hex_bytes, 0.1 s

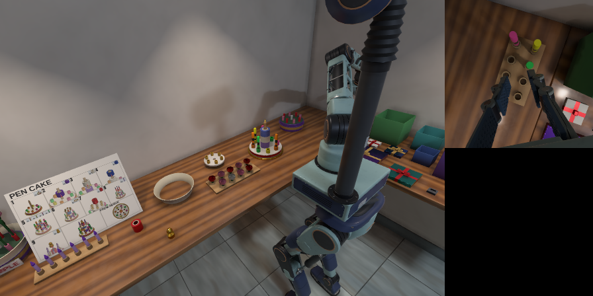R 759 604 1293, 12 95 28, 92 -1 -39, 34. Base. Camera 773, -6 53 85, 99 11 0

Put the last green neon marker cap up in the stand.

82984A8677F67FF81DC03800800800
